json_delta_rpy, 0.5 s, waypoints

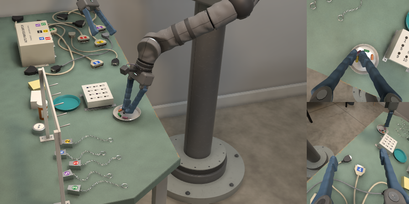R 453 -241 147, 14 77 -62, 92 13 38, 124. L 705 108 46, 38 -11 -92, -31 -95 -1, 7. Camera 1866 1102 1128, -66 -50 -57, -62 79 3

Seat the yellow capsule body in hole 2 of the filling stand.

{"right": {"position": {"x": 0.0, "y": 0.2, "z": 0.1}}, "left": {"position": {"x": 3.9, "y": -65.7, "z": 40.3}, "rotation": {"roll": -7.7, "pitch": -26.3, "yaw": 7.2}, "grip": 0.06}}
